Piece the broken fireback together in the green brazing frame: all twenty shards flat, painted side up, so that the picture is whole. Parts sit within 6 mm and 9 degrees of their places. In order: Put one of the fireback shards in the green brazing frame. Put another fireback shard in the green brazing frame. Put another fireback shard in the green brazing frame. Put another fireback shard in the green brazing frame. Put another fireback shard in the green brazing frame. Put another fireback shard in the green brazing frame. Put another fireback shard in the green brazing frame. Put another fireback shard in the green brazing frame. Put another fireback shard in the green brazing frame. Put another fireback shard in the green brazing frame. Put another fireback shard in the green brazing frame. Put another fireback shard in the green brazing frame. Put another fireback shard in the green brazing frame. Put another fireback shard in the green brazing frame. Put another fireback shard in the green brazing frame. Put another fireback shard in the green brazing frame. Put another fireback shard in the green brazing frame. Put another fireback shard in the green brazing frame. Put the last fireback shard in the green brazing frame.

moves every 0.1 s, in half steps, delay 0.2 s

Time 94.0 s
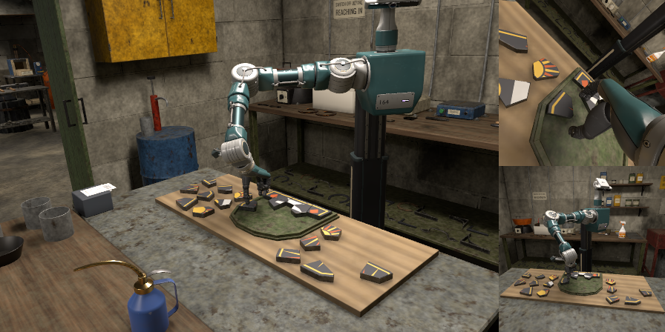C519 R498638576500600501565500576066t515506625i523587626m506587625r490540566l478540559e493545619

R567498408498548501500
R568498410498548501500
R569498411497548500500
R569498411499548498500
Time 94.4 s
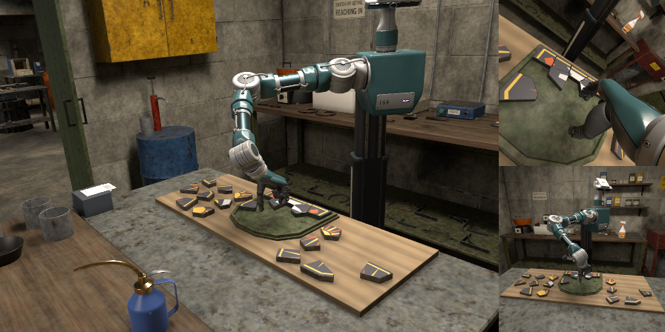C519 R510637559500600502584499555066t515506625i523587626m506587625r490540566l479539560e494551610

R568498410499548498500
R567498411498548501500
R567498411498548501500e516518457
R568498410497548500500e518516456
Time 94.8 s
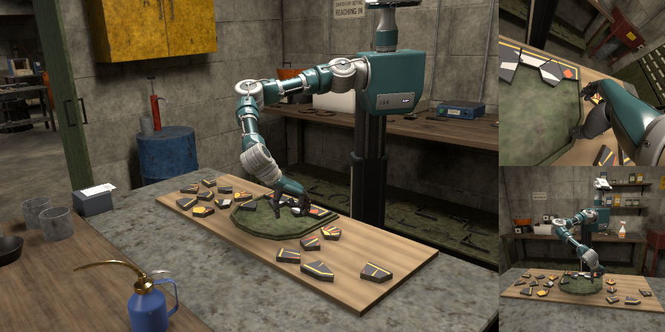C519 R524637538500600502598500520066t515506625i523587626m506587625r490540566l479539560e497556602

R568498410497548500500e520516452
R567500411498548501500
R567498411498548501500
R568498410498548501500
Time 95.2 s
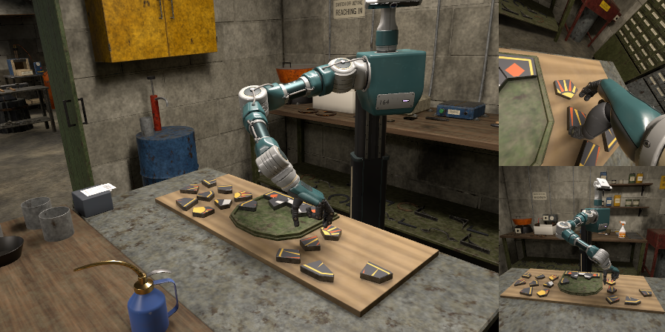C519 R538637520500600502599500487066t515506625i523587626m506587625r490540566l479539560e500560593

R568498410498548501500
R568498410498548501500
R567500411498548501500e542504438
R566504414498548501500e547500435
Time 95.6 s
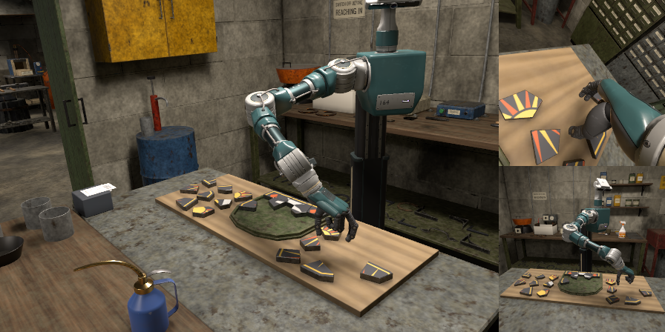C519 R551637501500600502590501455066t515506625i523587626m506587625r490540566l479539560e506564582

R563508416497546502500
R555516432497540502500
R542522448498532501500
R524526471498522501500
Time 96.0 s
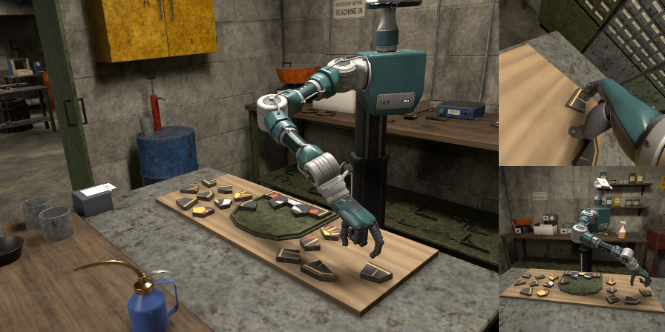C519 R564638483501600502570501429066t515506625i523587626m506587625r490540566l479539560e515564569

R511522487498514501500
R502514499
R501504502
hold
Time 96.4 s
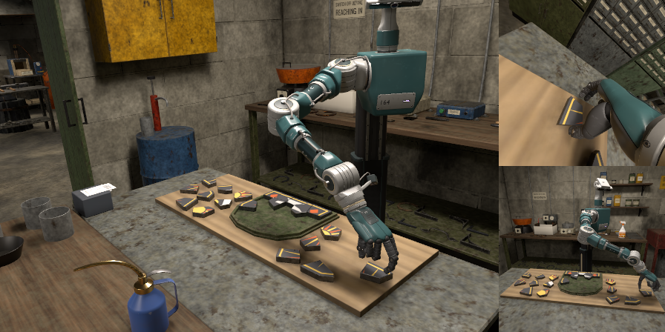C519 R569643475501600502557501418066t515506625i523587626m506587625r490540566l479539560e522566563

hold
Rt500495500i500505500m500506500
hold
hold
hold
